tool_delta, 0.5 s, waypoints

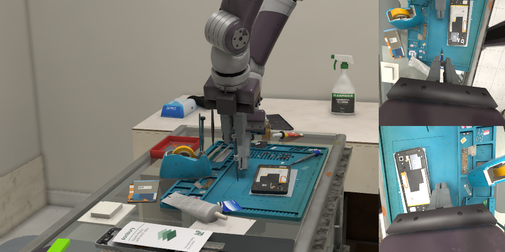R 102 457 1332, -9 90 -43, -98 -1 20, 2. L 76 343 1172, 6 94 33, 93 6 -35, 14. Base. Camera 486, -1 26 96, 100 3 0

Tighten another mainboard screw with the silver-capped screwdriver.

R496498503500537500503 L571484505500500500486 B500499500
